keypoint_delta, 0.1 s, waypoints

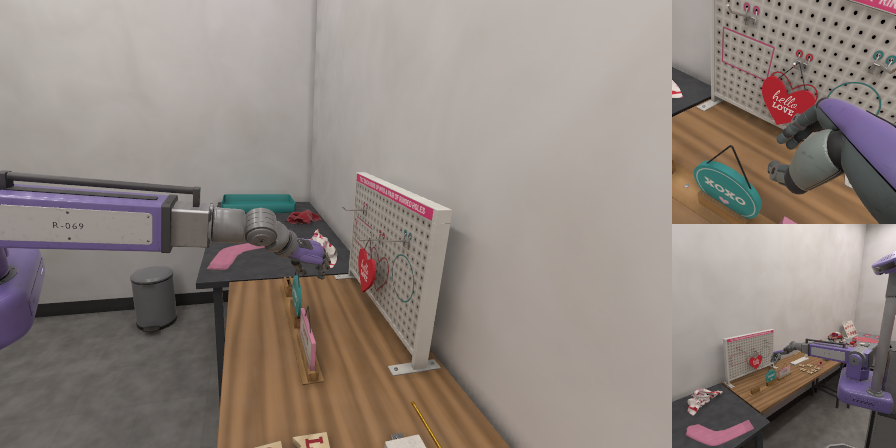R -51 378 816, 1 91 42, 92 -17 35, 26, tips 16 34 123, 22 74 123, 4 77 124, -13 68 119, -27 70 108. Base. Camera 567, 2 29 96, 100 -6 0

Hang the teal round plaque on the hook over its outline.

R477519490500495509492497506t500500500i499499500m500500500l500499500 B500501500
